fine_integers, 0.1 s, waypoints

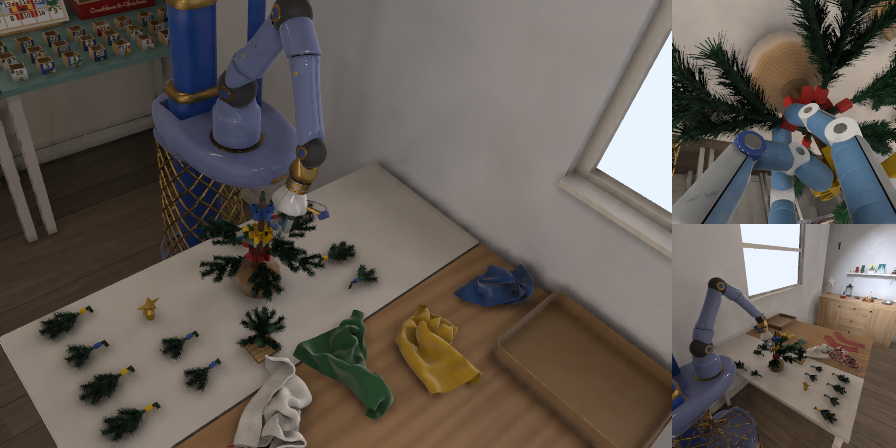R 449 -155 149, -2 -35 -94, 5 -94 35, 17, tips 0 28 101, 9 4 148, -10 3 148. Base. Camera 1249 -849 1211, -48 55 -68, 67 74 13
44925,-15490,14907,27872,678,-428,1654,0,2806,10118,940,384,14843,-1005,332,14850,0,0,0

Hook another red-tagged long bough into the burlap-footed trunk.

44902,-15759,14290,27759,551,174,1268,0,2807,10215,-812,184,13990,720,-3,13987,0,41,-1
